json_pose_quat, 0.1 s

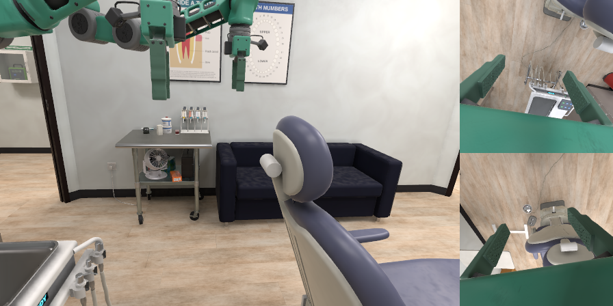R 361 -315 1282, 0 -7 -100, -7 100 -7, 104. L 549 13 1283, 0 0 -100, 0 -100 0, 104. Base. Camera 432 -811 1319, 12 95 -30, 99 -11 3
{"right": {"position": [0.361, -0.315, 1.282], "rotation": [0.000, 0.034, -0.999, 0.036], "gripper": 0.104}, "left": {"position": [0.549, 0.013, 1.283], "rotation": [0.000, -1.000, 0.000, 0.000], "gripper": 0.104}, "base": [0.000, 0.000, 0.000]}

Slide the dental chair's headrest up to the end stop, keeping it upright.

{"right": {"position": [0.373, -0.311, 1.264], "rotation": [-0.002, 0.120, -0.985, 0.123], "gripper": 0.069}}
